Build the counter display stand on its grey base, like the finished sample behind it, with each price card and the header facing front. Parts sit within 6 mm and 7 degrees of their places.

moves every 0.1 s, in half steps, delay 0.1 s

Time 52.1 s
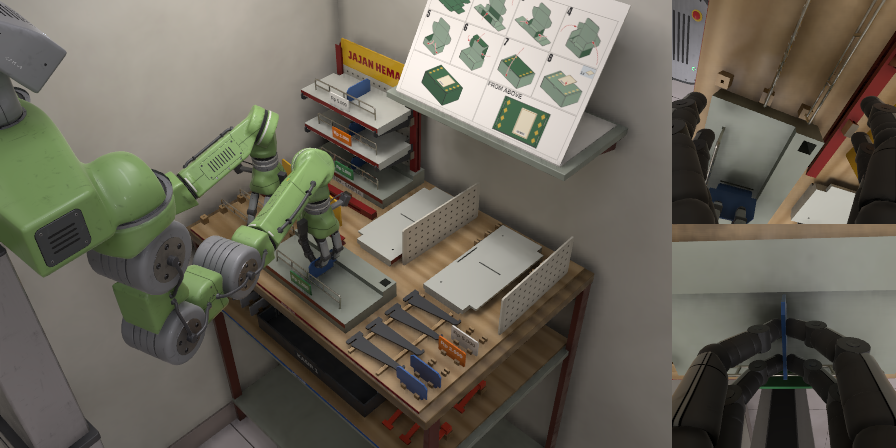C540 R478783556500600502568501426000t518494646i518507645m482507646r482494646e441723487 L449780592500600500543500590126t518574647i518426646m482426646r482574646e388733546

R498500499
R499500502500502500500
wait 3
R500502497
R500504497
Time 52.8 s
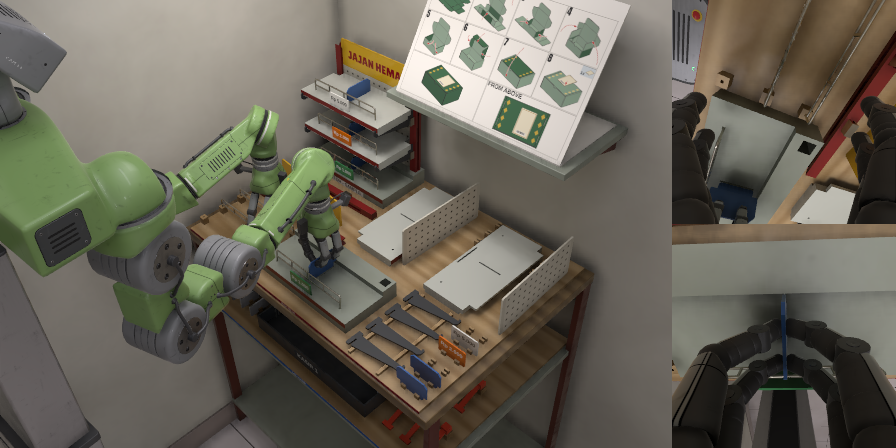C540 R478783556500600502567501426000t518494646i518507645m482507646r482494646e441724487 L449780592500600500543500590126t518574647i518426646m482426646r482574646e388733546

R500504497
R498502499
R497502500
hold
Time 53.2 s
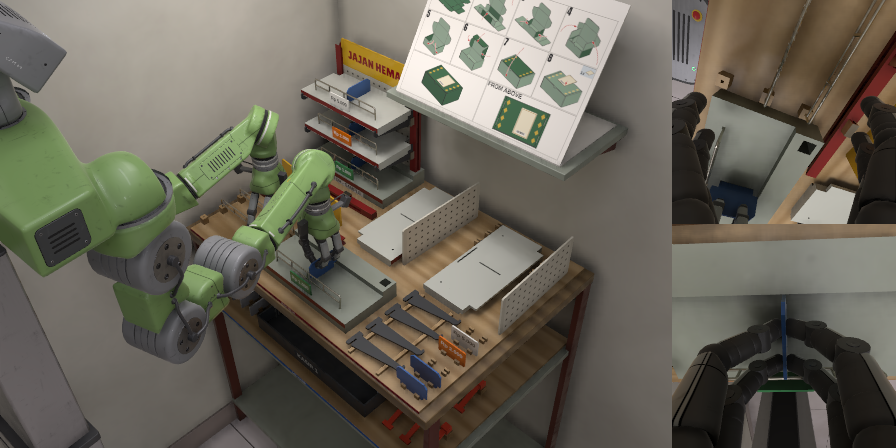C540 R478784556500600502567501426000t518494646i518507645m482507646r482494646e441724487 L449780592500600500543500590126t518574647i518426646m482426646r482574646e388733546

R494502501
hold
R498502499
hold
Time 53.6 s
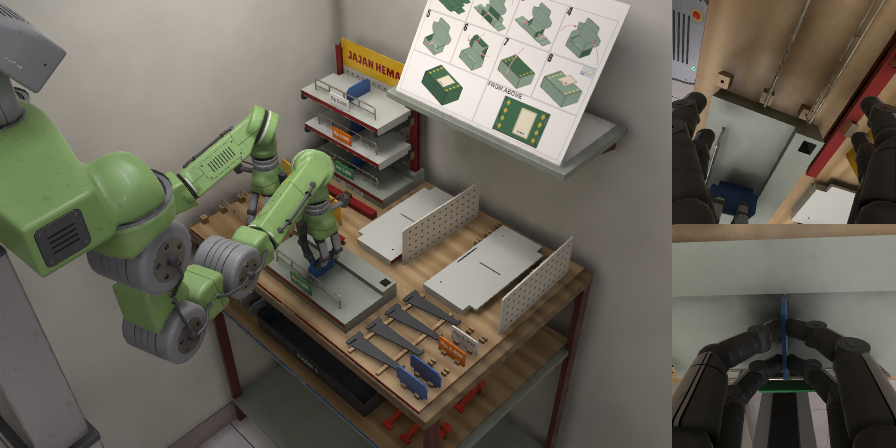C540 R477785556500600501567501426000t518494646i518507645m482507646r482495646e441724487 L449780592500600500543500590126t518574647i518426646m482426646r482574646e388733546

R501498496
R502498494
R501500496
R498502499
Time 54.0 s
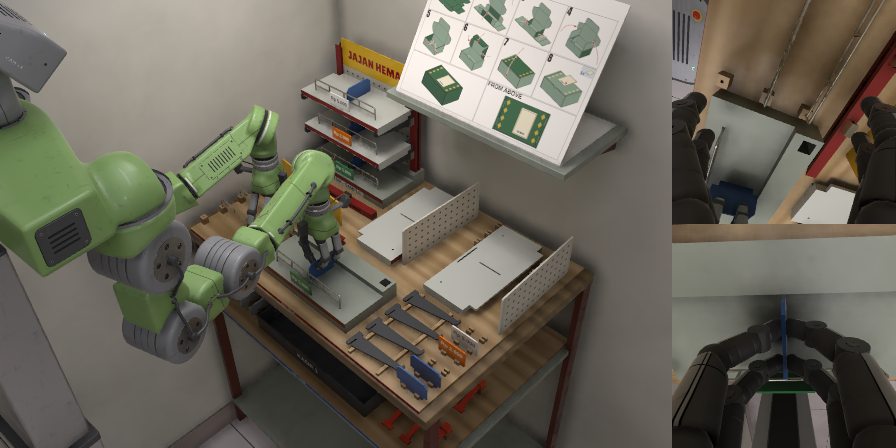C540 R478785556500600502567502426000t518494646i518507645m482507646r482494646e441724487 L449780592500600500543500590126t518574647i518426646m482426646r482574646e388733546

hold
R498504499
R498508499
R498512499
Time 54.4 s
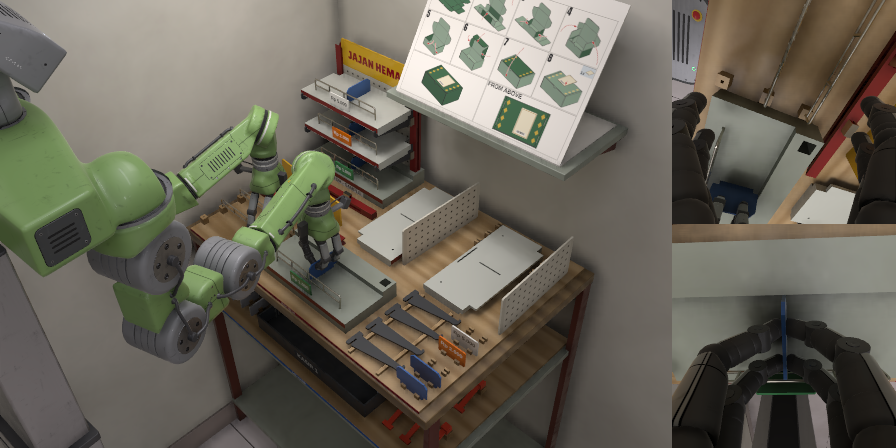C540 R478786556500600502567501426000t518494646i518507645m482507646r482494646e441725487 L449780592500600500543500590126t518574647i518426646m482426646r482574646e388733546

R498508499
hold
hold
Rt500513493i500481490m500481490r500519489 L483500517500494500500
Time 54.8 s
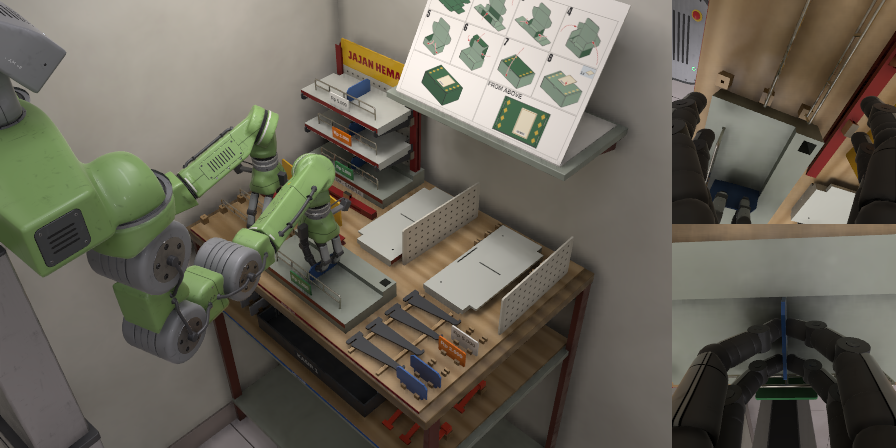C540 R478787556500600502567501426000t518494646i518507645m482507646r482494646e441725487 L449780592500600500543500590126t518574647i518426646m482426646r482574646e388733546

R498500499t499500500i500499500m500499500r500501500 L467500537500488500500
Rt500499500i500501500m500501500r500499500 L458498548500486500500
Rt500499500i500501500m500501500r500499500 L460498545500486500500
Rt500499499i500501499m500501499r500499499 L474498528
